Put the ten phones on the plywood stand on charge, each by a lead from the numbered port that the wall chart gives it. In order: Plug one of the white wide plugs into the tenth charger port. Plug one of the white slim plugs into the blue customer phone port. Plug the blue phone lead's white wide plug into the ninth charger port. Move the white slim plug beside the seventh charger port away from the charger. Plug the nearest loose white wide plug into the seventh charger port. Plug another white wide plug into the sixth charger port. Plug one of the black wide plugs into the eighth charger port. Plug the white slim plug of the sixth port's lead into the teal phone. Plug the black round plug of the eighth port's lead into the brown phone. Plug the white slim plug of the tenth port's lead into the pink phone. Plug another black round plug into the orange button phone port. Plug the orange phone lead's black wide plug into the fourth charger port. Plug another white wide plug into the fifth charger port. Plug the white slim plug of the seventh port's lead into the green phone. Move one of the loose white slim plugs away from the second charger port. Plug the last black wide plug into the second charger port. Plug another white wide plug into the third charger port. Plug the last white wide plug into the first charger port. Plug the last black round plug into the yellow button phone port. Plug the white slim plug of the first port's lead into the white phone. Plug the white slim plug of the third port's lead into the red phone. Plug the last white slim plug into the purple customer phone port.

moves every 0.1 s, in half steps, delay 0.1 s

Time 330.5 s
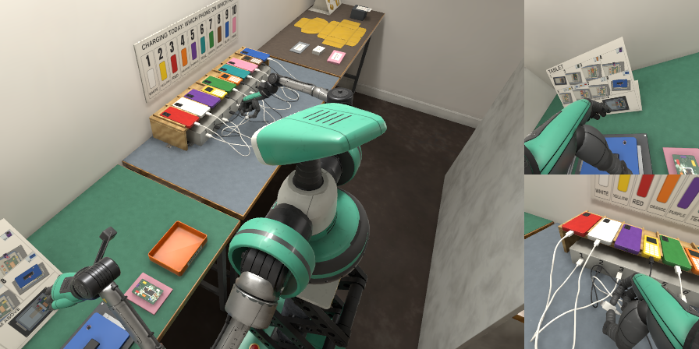C546 R495732559490591461413510548001t517534607i519556607m506545562r490543556l478542551e579673509 L401705336500598517600501497096t515512623i521394624m504394625r487393622l472396602e479711287

R467490515500558498500
R467490515500556498500
R467492515498556499500
R466492513498558499500e483490506
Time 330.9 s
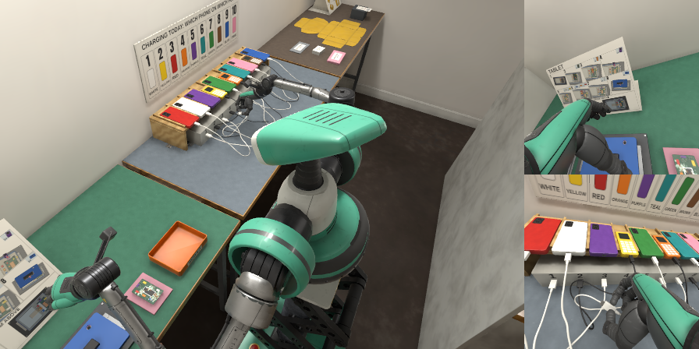C546 R486730563475592469445513582001t517534607i519556607m506545562r490543556l478542551e581673509 L401705336500598517600501497096t515512623i521394624m504394625r487393622l472396602e479711287

R464492513498558499500
R465488515498558499500
R466494513497558497500
R466492513498558499500
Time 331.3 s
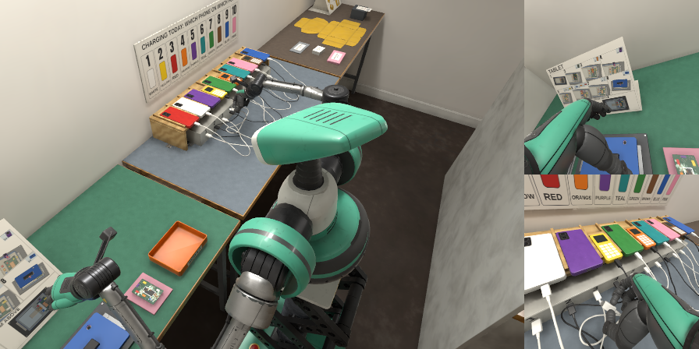C546 R478728567465591480484515598001t517534607i519556607m506545562r490543556l478542551e575671510 L401706336500599517600501497096t515512623i521394624m504394625r487393622l472396602e480711287

R467492515498558499500
R467494515496556499500t504517488i502488493e431490505
R464500513496554499500
R464504513498552499500
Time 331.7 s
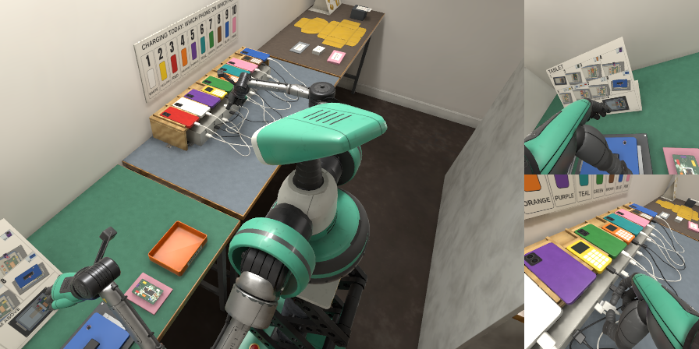C546 R471727571460591494525518595001t517534607i519556607m506545562r490543556l478542551e562670512 L401706336500599517600501497096t515512623i521394624m504394625r487393622l472396602e480711287

R470510512498540499500
R480508509500526500500
R493506504500514500500t503516489i501489494
Rt503511492i501493497l500500499
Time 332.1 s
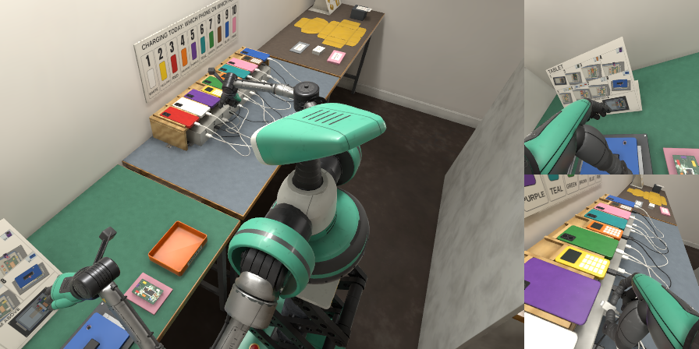C546 R465729573460592503549519585001t518534607i520556607m506545562r490543556l478542551e548670511 L401706336500599517600500497096t515512623i521394624m504394625r487393622l472396602e480711287

Rt501508494i497496498
Rt502509494i495496498
Ri499496498
Rt502508495
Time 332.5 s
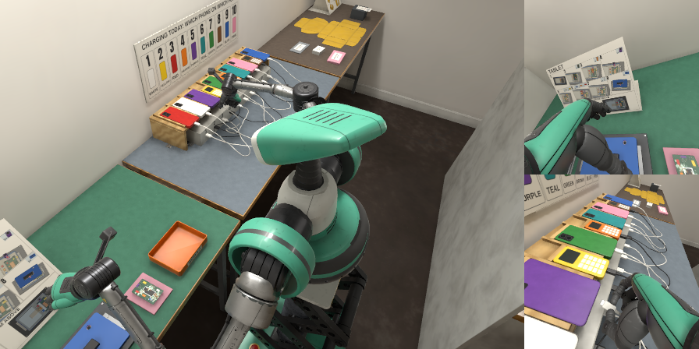C546 R465729573460592504550519584001t518535606i519557607m506545562r490543556l478542550e547670511 L401705336500598517600501497096t515512623i521394624m504394625r487393622l472396602e480711287

hold
R500498500
R498498500498496500500
R498498500496490501500
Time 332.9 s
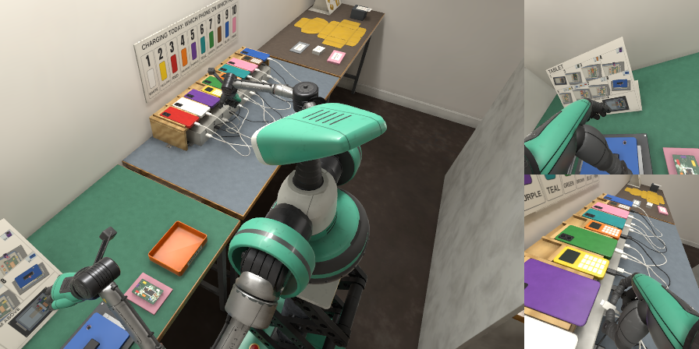C546 R465729573460592503550519585001t518535606i519557607m506545562r490543556l478542550e547670511 L401706336500598517600501497096t515512623i521394624m504394625r487393622l472396602e480711287

R499498502492482502500
R499496504490476500500
R499496502490478500500
R500496500492484502500
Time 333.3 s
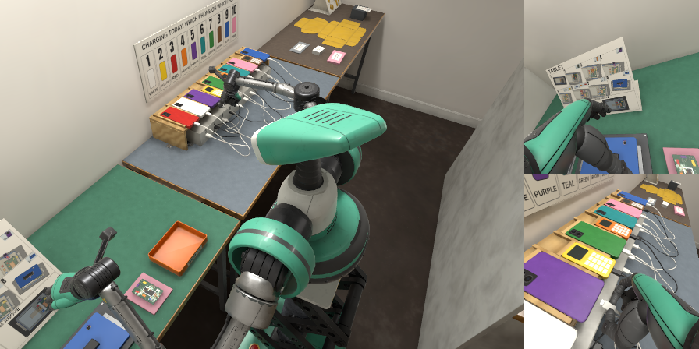C546 R465729573460591494539524589001t518535606i519557607m506545562r490543556l478542550e548671511 L401706336500598517600501497096t515512623i521394624m504394625r487393622l472396602e480711287

R500496500496492501500
hold
R500500500
hold
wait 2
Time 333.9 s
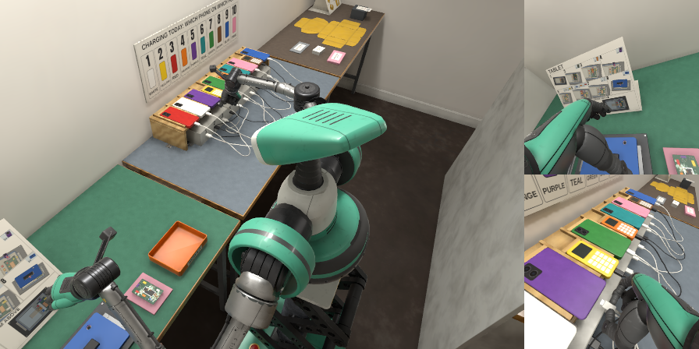C546 R465728573460591487533527591001t518535606i519557607m506545562r490543556l478542550e548671511 L401706336500598517600500497096t515512623i521394624m504394625r487393622l472396602e480711287

R498498499497500497500
R496498499493502496500
R492498500
R494498501498500499500
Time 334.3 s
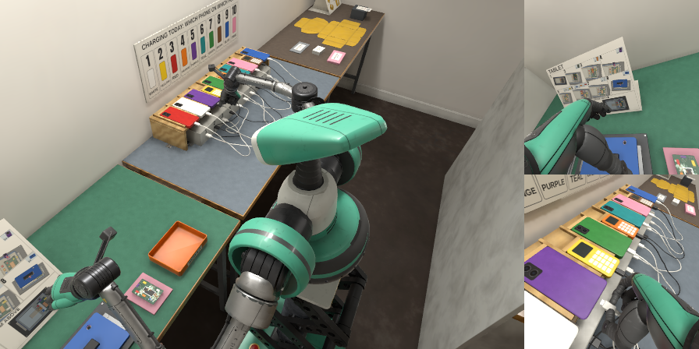C546 R464728573461591485534529589001t518535606i519557607m506545562r490543556l478542550e546671510 L401706336500598517600501497096t515512623i521394624m504394625r487393622l472396602e480711287

R492498502
R495500503
R497500503
R497500503
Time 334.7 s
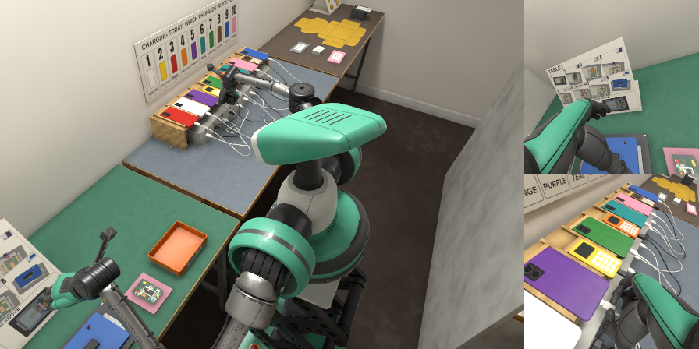C546 R463728573462591484534530589001t518535606i519557607m506545562r490543556l478542550e543671510 L401705336500598517600501497096t515512623i521394624m504394625r487393622l472396602e480711287

R495500503502502500500
R492500502502504500500t502510494i501493497l500500501
R490498502500506500500t502511493i501492496
R488498503500506500500t502513492i501490495
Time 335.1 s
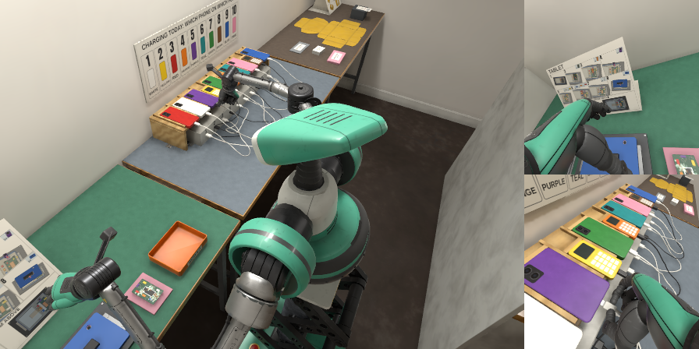C546 R463728574462591486536529589001t518535606i519558608m506545562r490543556l478542551e542671509 L402705336500598517600501497096t515512623i521394624m504394625r487393622l472396602e480711287

R490498502500504500500t503515491i501488494
Rt504516490i502486493l501500500
Rt505517489i503486491
hold
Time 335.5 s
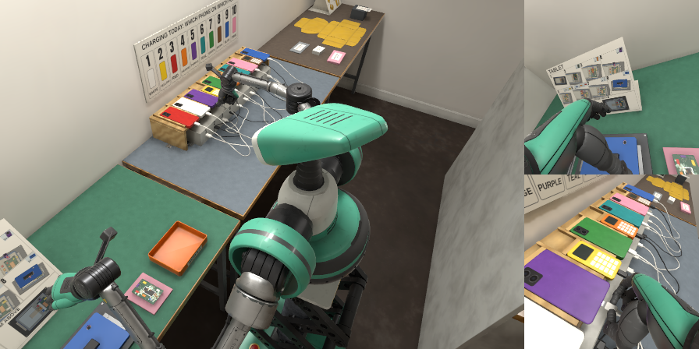C546 R462728574462591486538529588001t517535606i520558608m506545562r490543556l478542551e541671509 L402705336500598517600501497096t515512623i521394624m504394625r487393622l472396602e480711287

Ri501485491
R492498500
hold
hold
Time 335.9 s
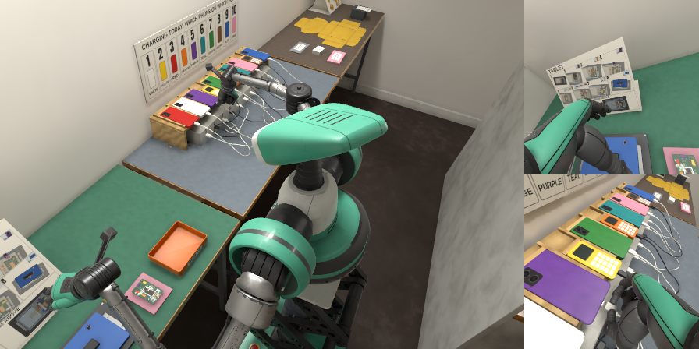C546 R462728574462591486538529588001t516535606i519558608m506545562r490543556l478542551e541671509 L402705336500598517600501497096t515512623i521394624m504394625r487393622l472396602e480711287

R494498500
R498498499500498500500
R501500498500496500500
R505500497500494500500
R509500496500494500500
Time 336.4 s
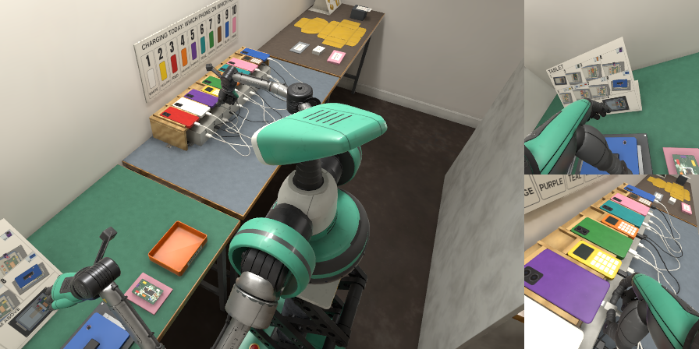C546 R462728574462591486537529588001t517535606i519558608m506545562r490543556l478542551e542671509 L401705336500598517600501497096t515512623i521394624m504394625r487393622l472396602e480711287

R510498498t503514491i502489493
R506498499498498500500t503509494i501493496r500500499l500500499
Rt502508495i500495498
Ri499495498
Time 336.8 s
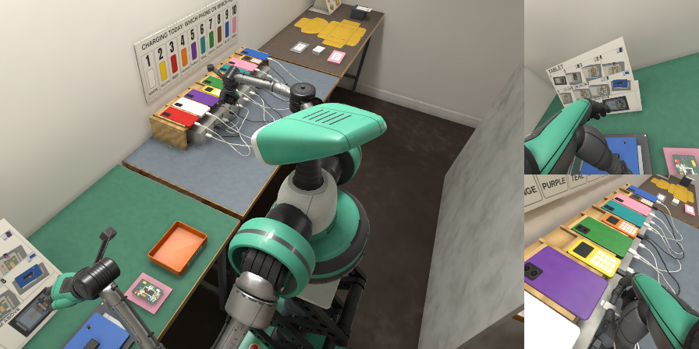C546 R464728573462591485534529589001t519535606i520557608m506545562r490543556l478542551e544671510 L401705336500598517600501497096t515512623i521394624m504394625r487393622l472396602e480711287

Rl500500501
hold
hold
R500498498
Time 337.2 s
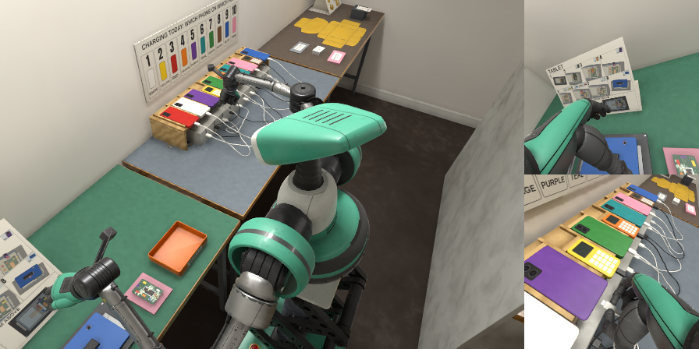C546 R464728573462591484534530589001t520535606i518557608m506545562r490543555l478542551e545671510 L401706336500598517600500497096t515512623i521394624m504394625r487393622l472396602e480711287

R499500496 B500498500
R498500492 B501496500
R498500490e504492501 B501494500
R495500487 B501492500
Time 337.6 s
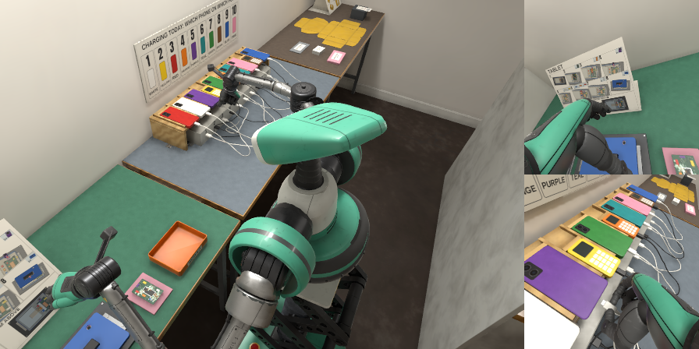C546 R464728573462591484534529589001t520535606i518557608m506545562r490543555l478542551e545671511 L402706337500598517600501497096t515512623i521394624m504394625r487393622l472396602e480711288

R493500481 B501490500
R493498479 B501489500
R492498477 B501488500
R491500473 B502487500
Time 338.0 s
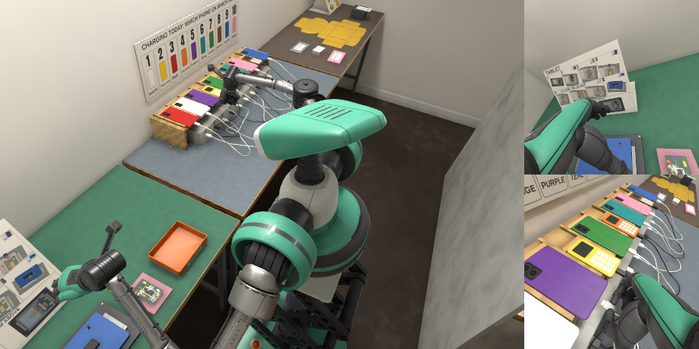C546 R464728573462591484534529589001t520535606i518557608m506545562r490543555l478542551e548670515 L403705341500598517600501497096t515512623i521394624m504394625r487393622l472396602e481711291

R491500471 B502485500
R491500471t500508495r500500501 B502484500
R491500471 B502484500
R491500471 B502484499
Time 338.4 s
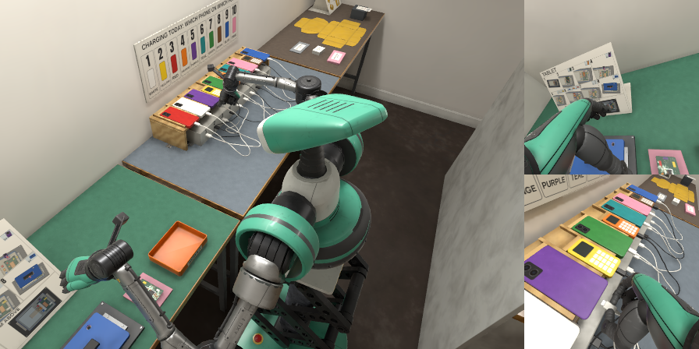C546 R464728573462591484534529589001t519535606i518557608m506545562r490543556l478542551e551670521 L405706347500598517600500497096t515512623i521394624m504394625r487393622l472396602e483711297

R490498469 B502484500
R490498469 B502485500
R489500472 B502485500
R491500471 B502485500
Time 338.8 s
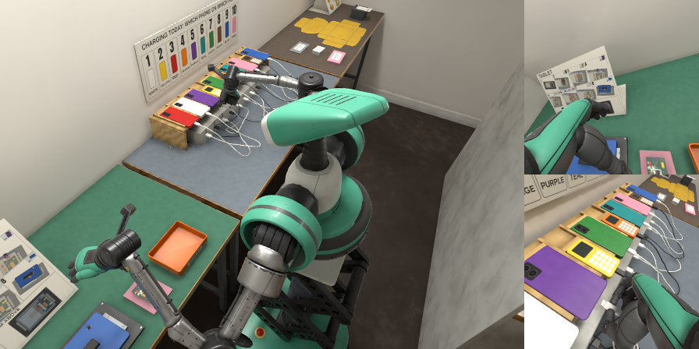C546 R464728573462591485534529589001t519535606i518557608m506545562r490543556l478542551e554670528 L408706354500598517600500497096t515512623i521394624m504394625r487393622l472396602e485711304

R491500473 B502486500
R493500479e500490498 B501488499
R493498479e498492499 B501490500
R493496481 B501491500
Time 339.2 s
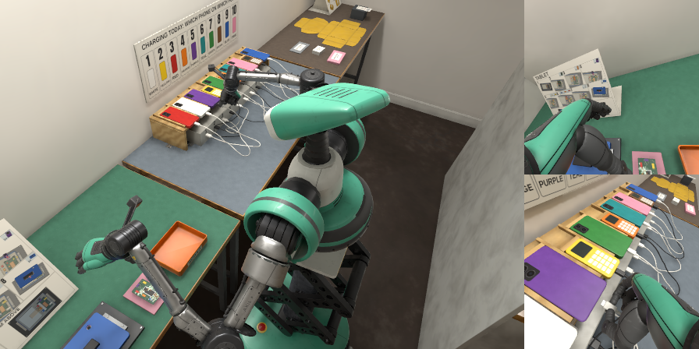C546 R464728574462591484534529589001t519535606i518557608m506545562r490543556l478542551e556669533 L410705359500599517600501497096t515512623i521394624m504394625r487393622l472396602e487711309

R496502483 B501492500
R497500488 B501494500
R499498494 B501496500
hold
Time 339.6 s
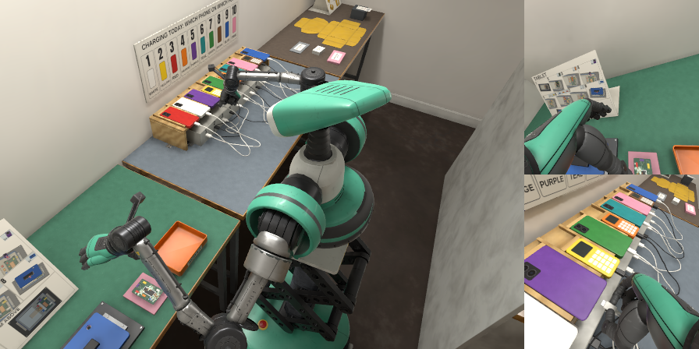C546 R464728574462591484534529589001t519535606i518557608m506545562r490543556l478542551e556669536 L411705362500599517600500497096t515512623i521394624m504394625r487393622l472396602e489711313

hold
R500498498495500497500t500507496i501494497
R500498498490502494500
R500500500484502492500
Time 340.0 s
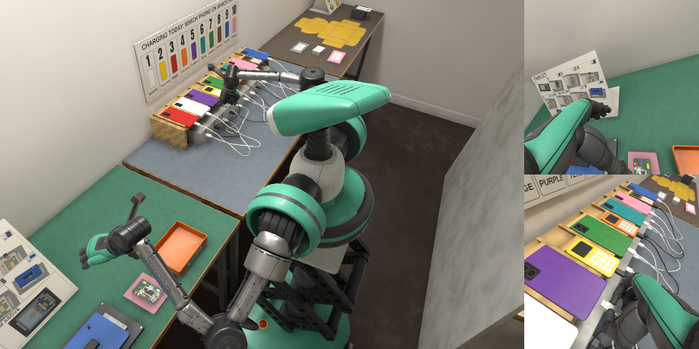C546 R464728573463591482535531588001t519535606i518557608m506545562r490543556l478542551e556669537 L411706362500598517600501497096t515512623i521394624m504394625r487393622l472396602e489711313

R498500500481502488500
R500500498483502490500
R499498496488502493500
R500498498493502498500
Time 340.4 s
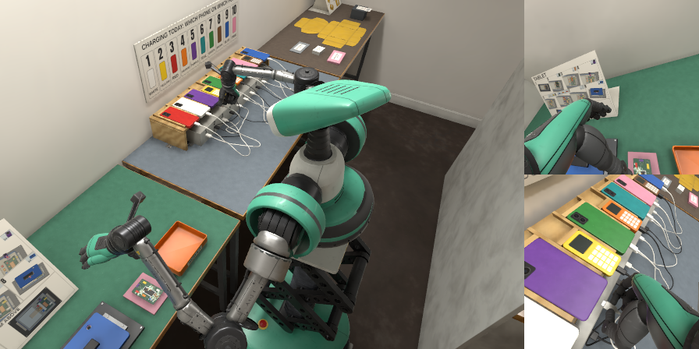C546 R464728573469591471538539583001t519535606i518557608m506545562r490543556l478542551e550669535 L410706362500599517600500497096t515512623i521394624m504394625r487393622l472396602e489711313

hold
hold
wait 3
R500500502
hold
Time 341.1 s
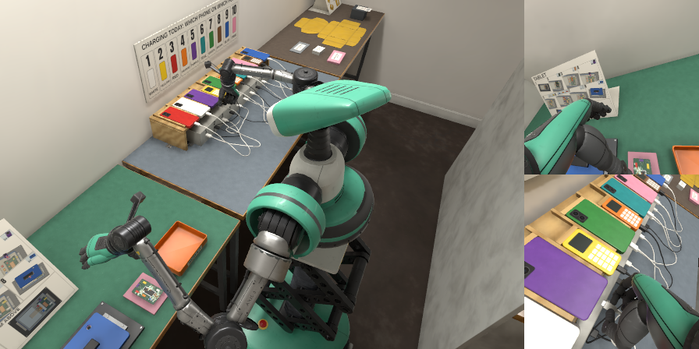C546 R464728572470590470539541582001t519535606i518557608m506545562r490543556l478542551e549669535 L411706362500598517600500497096t515512623i521394624m504394625r487393622l472396602e489711313

hold
hold
R500496500504500501500
R496492499508500500500
R494494501
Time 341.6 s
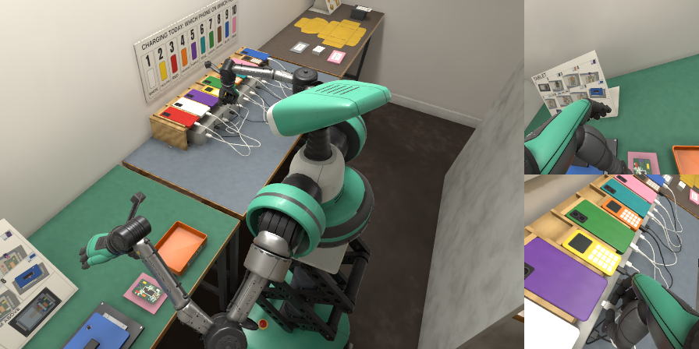C546 R464728573469591471539540583001t519535606i518557608m506545562r490543556l478542551e549669535 L411706362500598517600500497096t515512623i521394624m504394625r487393622l472396602e489711313

R494498501
R495500503
R495500503
R497500503
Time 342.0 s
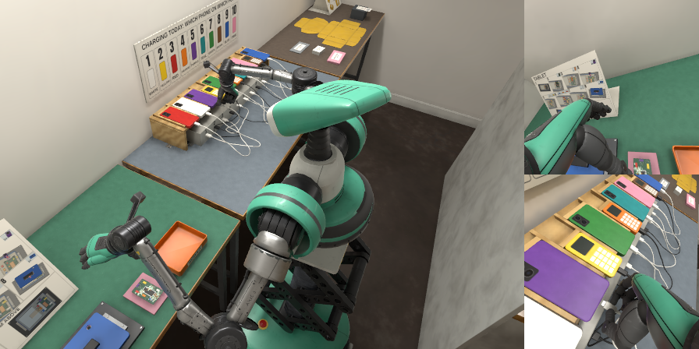C546 R463727573470591473539538584001t519535606i518557608m506545562r490543556l478542551e548669535 L411706362500598517600500497096t515512623i521394624m504394625r487393622l472396602e489711313

R498502500
R499502502
R499502502t499507496
R499502502t500508496i502493496
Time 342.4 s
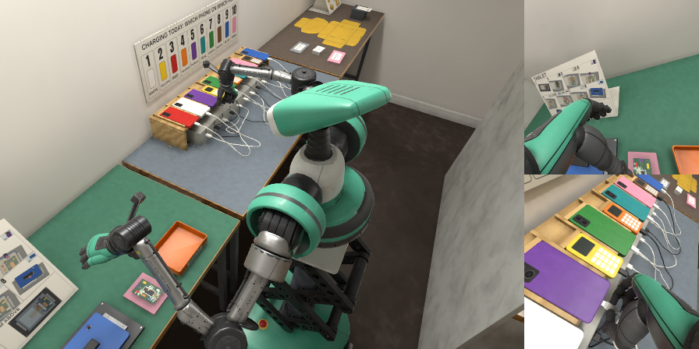C546 R462728574470591473539538584001t518535606i518557608m506545562r490543556l478542551e547669534 L411705362500598517600501497096t515512623i521394624m504394625r487393622l472396602e489711313

R499504502t500510495i502491495
R498500500500502500500t501511494i502490494
Rt502513492i502488493
R494498501500504500500t502515491i502487492
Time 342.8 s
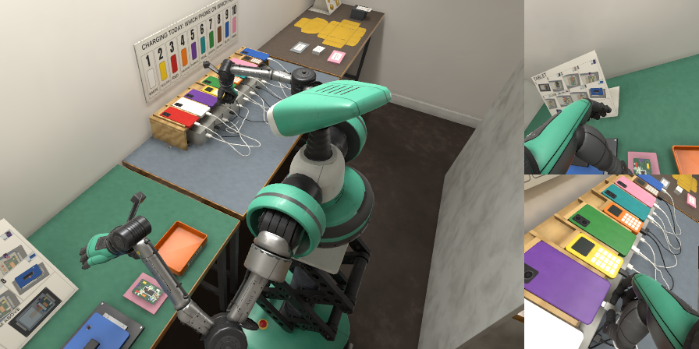C546 R462728574469591473540538584001t517535606i519557608m506545562r490543556l478542551e547669534 L411705362500598517600501497096t515512623i521394624m504394625r487393622l472396602e489711313

R492498502500506502500t502516490i502485490
R490498502500508502500
R488498503500508500500
hold
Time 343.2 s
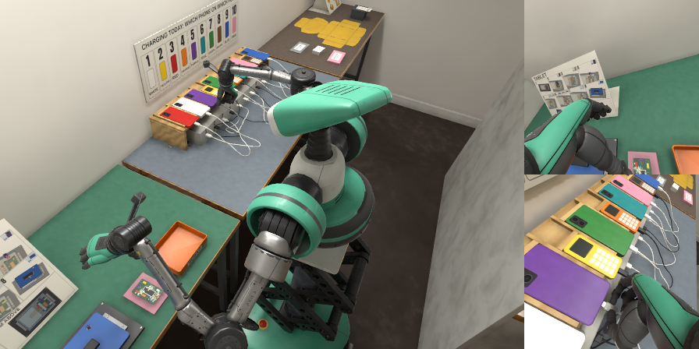C546 R462728574468591475543538582001t516535606i520557608m506545562r490543556l478542551e546669534 L411705362500598517600501497096t515512623i521394624m504394625r487393622l472396602e489711313

hold
hold
R494498501
R498498500500496500500
R501500498500492500500
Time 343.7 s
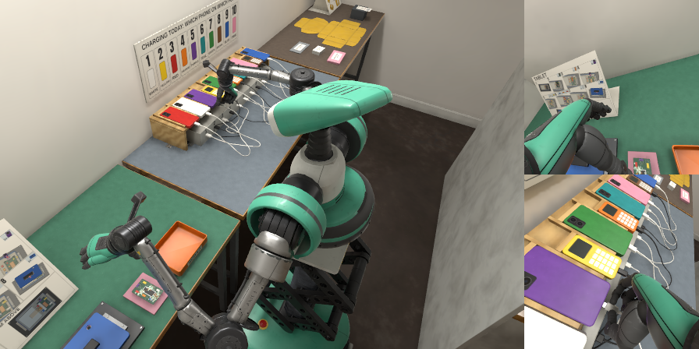C546 R462728574468591475545538581001t515535606i519557608m506545562r490543556l478542551e545669534 L411705362500598517600501497096t515512623i521394624m504394625r487393622l472396602e489711313

R507500496500492500500t505517490
R509498496500494500500
R510498498500494500500t504513492i501489494r499500499
Rt504508495i500494497l501500499
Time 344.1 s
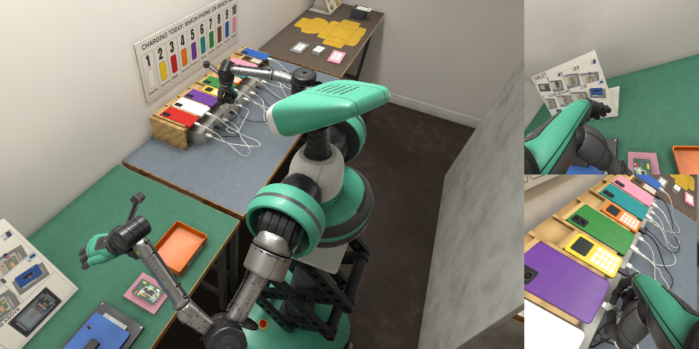C546 R463728573469591474541538583001t516535606i520557608m506545562r490543556l478542551e548669535 L410706362500598517600500497096t515512623i521394624m504394625r487393622l472396602e489711313

Rt504507495
Ri501495497
hold
hold
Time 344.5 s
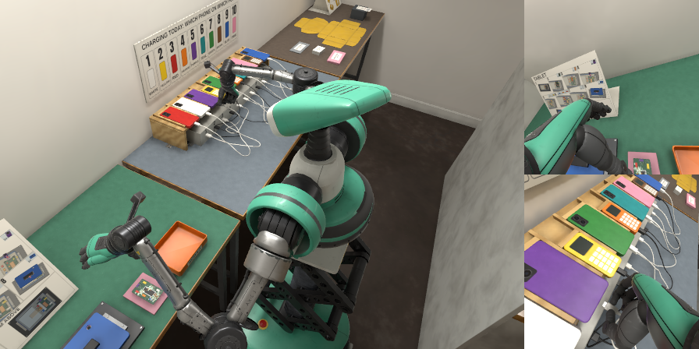C546 R463728573469591473539538584002t517534606i519557608m506545562r490543555l478542550e549669535 L411705362500598517600501497096t515512623i521394624m504394625r487393622l472396602e489711313

R500502500505500505500
R498504500511498512500
R499502502
R497500503503500503500
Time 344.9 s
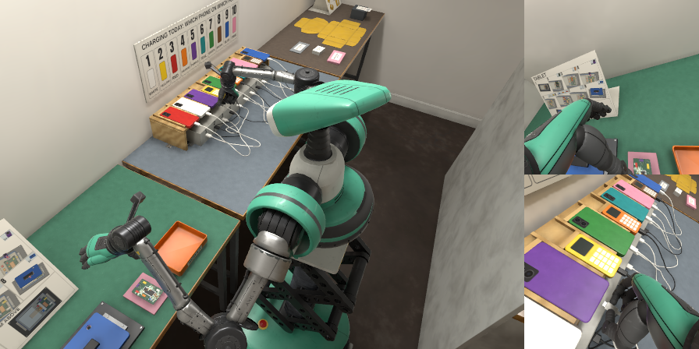C546 R463728574466591477537536586002t518534606i519557607m506545562r489543555l478542550e551669536 L410706362500598517600500497096t515512623i521394624m504394625r487393622l472396602e489711313

R493500504
R493500504
R496498501
R498496499t501509495i501494497r500500501l500500501
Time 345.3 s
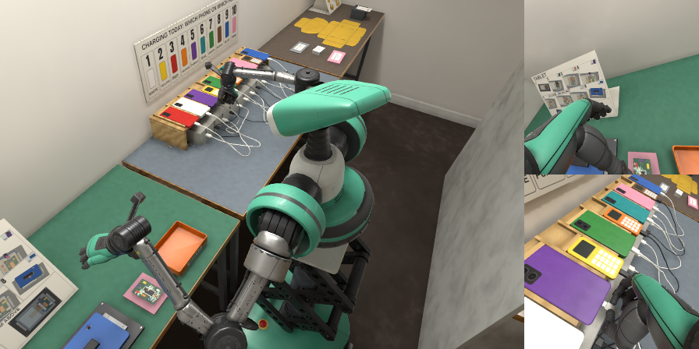C546 R462728574465591478537535586002t518534606i519557607m506545562r489543555l478542550e551670535 L410706362500598517600500497096t515512623i521394624m504394625r487393622l472396602e489711313

R496494499t501508496i501495498
R496494499
R496494499t502509495i501493497
Rt502511493i501491495
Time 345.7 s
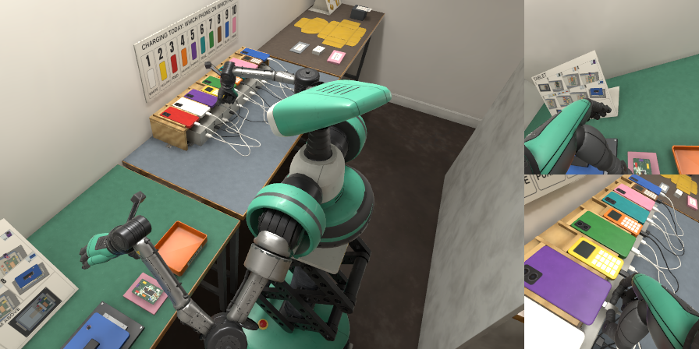C546 R462728574465591478537535586002t518535606i519558608m506545562r490543556l478542551e550669535 L411705362500598517600501497096t515512623i521394624m504394625r487393622l472396602e489711313

Rt502512492i502489494
R496500501t502514491i502487493
Rt502516490i502486492
R492500502500502500500t502516490i499485491
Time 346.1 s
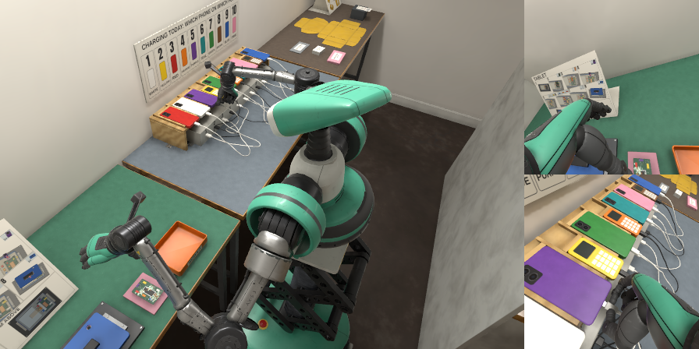C546 R462728574465591478537535586001t518535606i522558608m506545562r490543556l478542551e550669535 L411705362500598517600501497096t515512623i521394624m504394625r487393622l472396602e489711313

R488500501
R488498501500504500500t504516490
hold
hold
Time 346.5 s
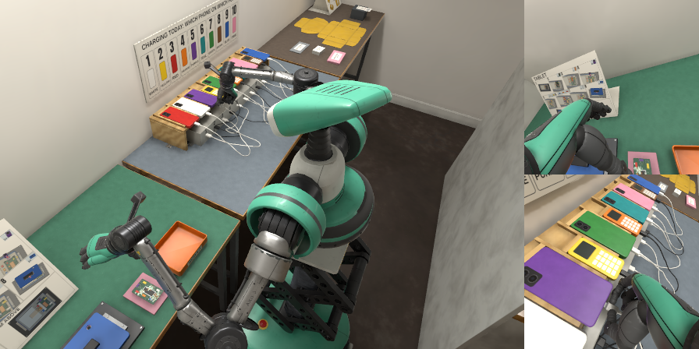C546 R461728575464591479539535585001t515535606i520558608m506545562r490543556l478542551e549670535 L411705362500598517600501497096t515512623i521394624m504394625r487393622l472396602e489711313

hold
R488498503499502494500
R488498503498504492500
R488498503507506511500e511494503
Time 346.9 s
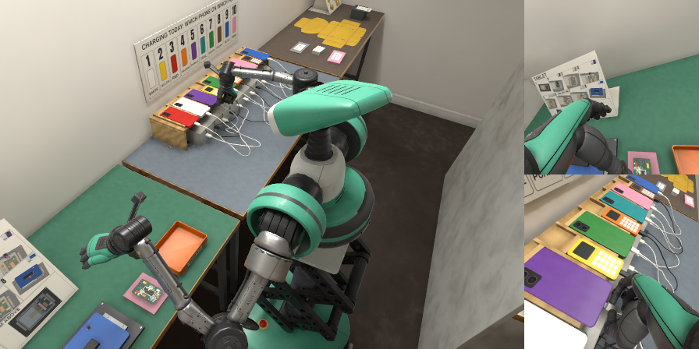C546 R461728575466591479540535584001t515535606i520558608m506545562r490543556l478542551e548670534 L411705362500598517600501497096t515512623i521394624m504394625r487393622l472396602e489711313

R488500501513506526500e540496513
R488498503504504509500t508516490
R485496506492502485500
R483496504499502496500
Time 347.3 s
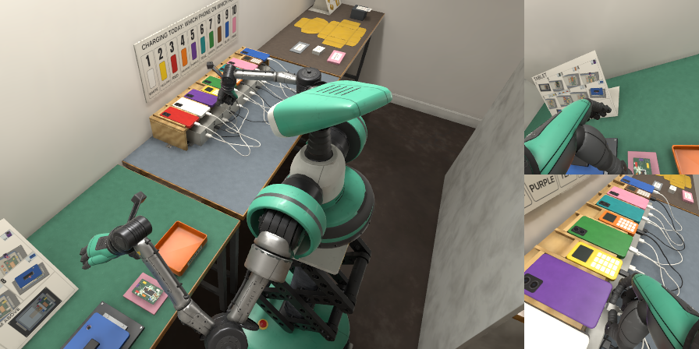C546 R460728575458589484541534584001t514536605i520558608m506545562r490543556l478542551e551669535 L411705362500598517600501497096t515512623i521394624m504394625r487393622l472396602e489711313

R484498502509502518500t505515491i502484488
R488498503505500513500
R487498505497500497500
R486498503496500493500
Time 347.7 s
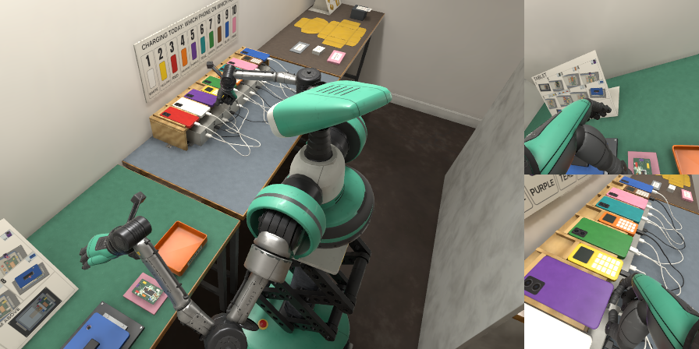C546 R460728575455588486542534584001t514536605i519558609m506545562r490543556l478542551e551669536 L411705362500598517600501497096t515512623i521394624m504394625r487393622l472396602e489711313

R486498503499500496500
R488498503
hold
Rt506511495i503487492
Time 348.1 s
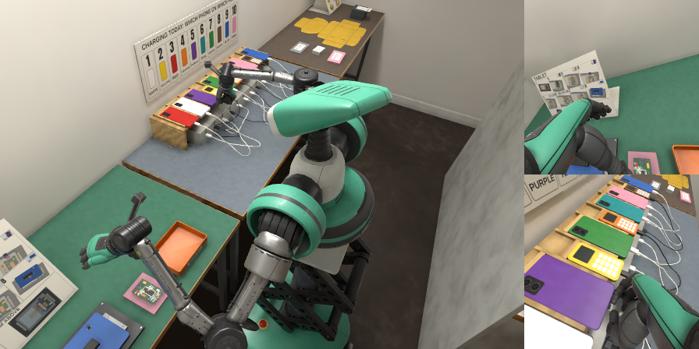C546 R459728575459590484543534584001t512536605i519558608m506545562r490543556l478542551e549669535 L411705362500598517600501497096t515512623i521394624m504394625r487393622l472396602e489711313

R492498502t502504499i501495498
R494498501t500499500i501500500
R496498499i500501500
R500500498t501498500i500502500
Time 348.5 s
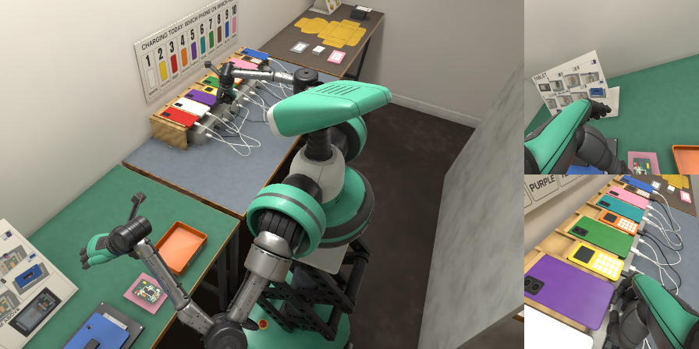C546 R459728575459590484543534584001t512536605i518559609m506545562r490543556l478542551e549669535 L411705362500598517600501497096t515512623i521394624m504394625r487393622l472396602e489711313

R503498497504500499500t500497500i500502499
R505500497512500497500t501495501i500505499m500499502r500499501l500499501
R507504496521502495500t503496501i499505499m500499506r500498504
R509506494529502493500t504498501i499503499m500500507l501499503
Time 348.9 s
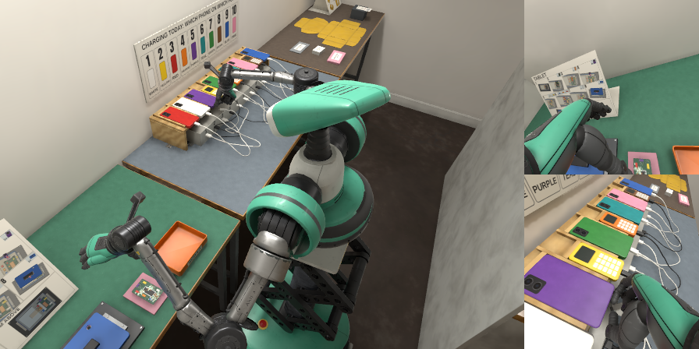C546 R459728575460591488543531585006t512532605i518562608m506545563r490542556l478542552e550669535 L411706362500598517600500497096t515512623i521394624m504394625r487393622l472396602e489711313

R510506491533502494500t504499501m500500506r500499507l501498506
R510508491533500494500i500499500m500500506e502494500
R509506494526500496500r500500504l500500503
R503502495518500500500r500500502l501500502
